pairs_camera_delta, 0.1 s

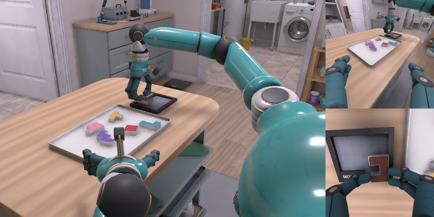R -81 -40 1087, -1 90 43, -52 36 -77, 33, tips 0 -26 129, 12 24 131, -12 24 131. L -89 104 631, -16 -9 98, 99 -3 15, 126, tips 0 75 145, 12 -74 147, -12 -74 147. Base. Camera 461, 1 -90 -43

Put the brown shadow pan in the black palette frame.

R: position x=+1 y=+5 z=+2 rotation rx=-0.5 ry=-0.1 rz=+0.3 grip=-15 thumb thumb_x=+0 thumb_y=+4 thumb_z=-2 index index_x=+0 index_y=-3 index_z=-1 middle middle_x=+0 middle_y=-3 middle_z=-1 | base forward=+0 left=+0 turn_left=+0.0
